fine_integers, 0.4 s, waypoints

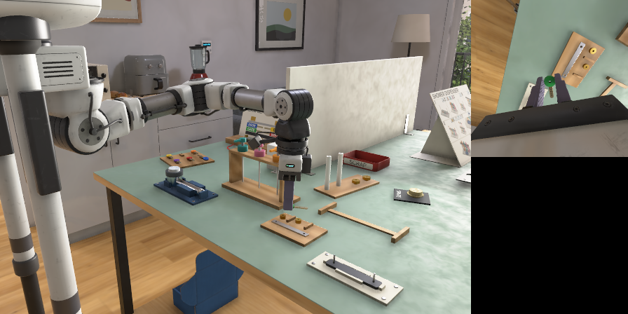R 569 -334 961, -1 1 -100, 79 62 0, 22. Base. Camera -53 -832 1317, 65 70 -30, 73 -68 -1
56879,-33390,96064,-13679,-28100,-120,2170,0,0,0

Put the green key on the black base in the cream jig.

57551,-45452,92472,-20259,-23912,-25,0,1,2,1
